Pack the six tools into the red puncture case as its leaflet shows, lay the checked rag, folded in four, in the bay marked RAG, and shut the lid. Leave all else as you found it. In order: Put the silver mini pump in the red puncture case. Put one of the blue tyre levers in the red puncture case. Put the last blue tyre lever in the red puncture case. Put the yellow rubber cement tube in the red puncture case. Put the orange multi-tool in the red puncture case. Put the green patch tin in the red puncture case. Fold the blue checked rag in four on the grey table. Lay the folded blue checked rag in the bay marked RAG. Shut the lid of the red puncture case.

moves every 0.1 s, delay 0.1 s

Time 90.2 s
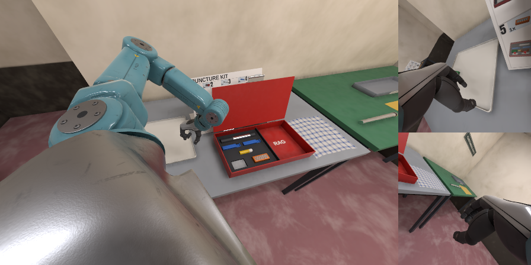C549 R632603243526594522573466559037t515521624i521573625m504573625e593563145 L484619342496600491590500457024t515480624i515426626m506456574e449540354 E557549

L445503506503485499500
L445503506503484500500e442505468
Re501499500 L445504506503484500500e450496466
L444504507503485501500e457490465
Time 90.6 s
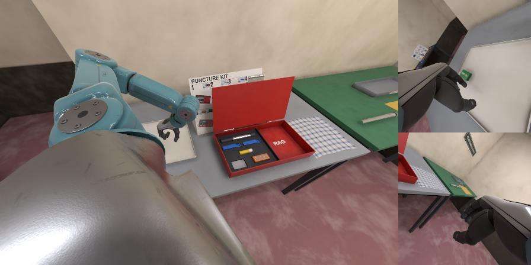C549 R632603243527594522573466559037t515521624i521573625m504573625e593563145 L461620344500600494598499479024t515480624i515426626m506456574e421544342 E557549

L445503507503485501500e462488464
L448504506503485500500e467490464
L451508505503486500500
L466515504502491500500
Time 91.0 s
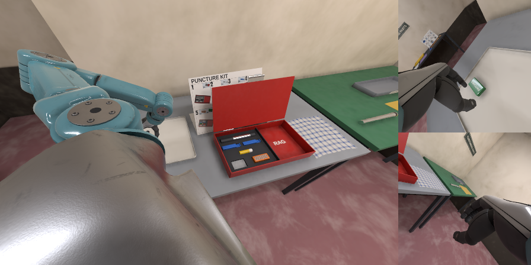C549 R632602243527594522573466559037t515521624i521573625m504573625e593562145 L437621347500600498600500502024t515480624i515426626m506456574e405539326 E557549

L481521503501495501500
L493520501
L499516500
L500509500
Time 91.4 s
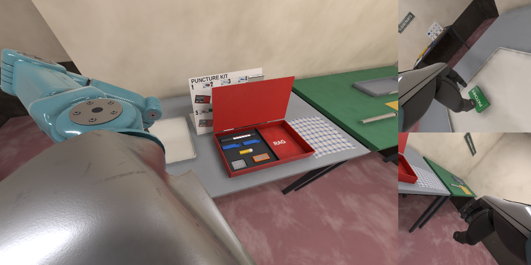C549 R632602243527594521573466559037t515521624i521573625m504573625e593562145 L427630348500600500599500511024t515480624i515426626m506456574e403538325 E557549

hold
hold
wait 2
Lt500506500i500495500
Lt500511500i500489500
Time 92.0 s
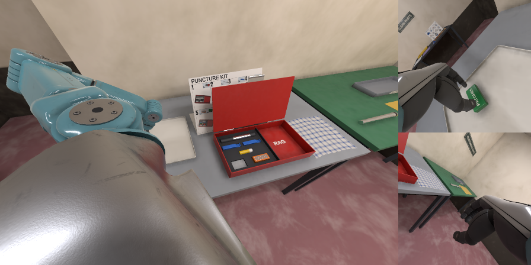C549 R632602243527594522573466559037t515521624i521573625m504573625e593562145 L427631348500600500599500511024t515480624i515426626m506456574e404538326 E557549

Lt500516500i500484500
Lt500513500i500487500
hold
hold
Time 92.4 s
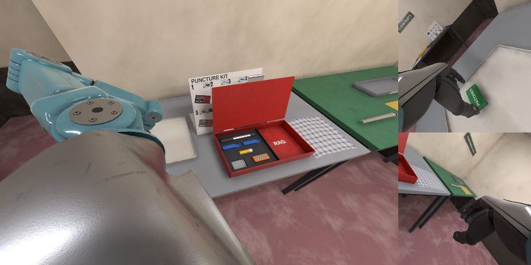C549 R632602243527594522573466559037t515521624i521573625m504573625e593562145 L427631348500600500599500511048t515496624i515410626m506456574e404538326 E557549

hold
hold
L500503500
L500510500500499499500e503506503
L501515500e504504506
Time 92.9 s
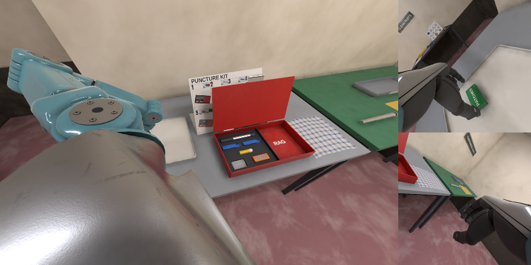C549 R632602243527594522573466559037t515521624i521573625m504573625e593562145 L427632348500600500599500511050t515498624i515409626m506456574e404539326 E557549

L501515499e508501510
L500512499e507499509
L500509500e507499508
L500506500e506497507
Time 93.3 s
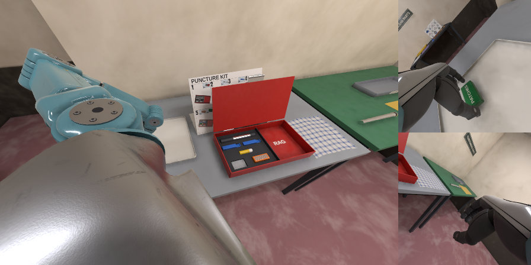C549 R632602243527594521573466559037t515521624i521573625m504573625e593562145 L427638348500600500599500512050t515498624i515409626m506456574e407540329 E557549

L500504500e504497505
Le503499503
hold
hold
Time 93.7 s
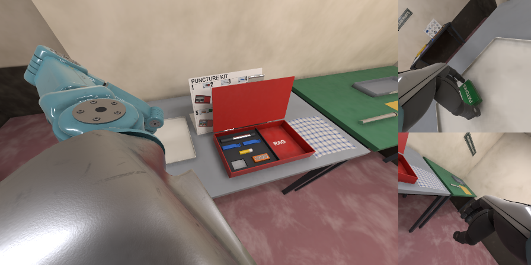C549 R632602243527594521573466559037t515521624i521573625m504573625e593562145 L427640348500600500599500512050t515498624i515409626m506456574e409539332 E557549

hold
Lt500497500i500501500
Lt500495500i500504500
Lt500495500
Lt500495500i500504500
Lt500495500i500504500
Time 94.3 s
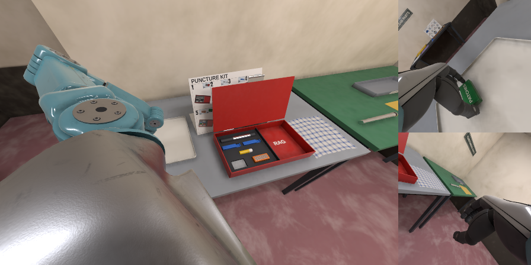C549 R632602243527594522573466559037t515521624i521573625m504573625e593562145 L427640348500600500599500512045t515494624i515412626m506456574e409539332 E557549

Lt500495500i500504500
Lt500501500i500499500
Lt501493500i501507500m500500499
Lt501485499i501515499m500500497
Lt501478498i502522498
L500498500m500500497
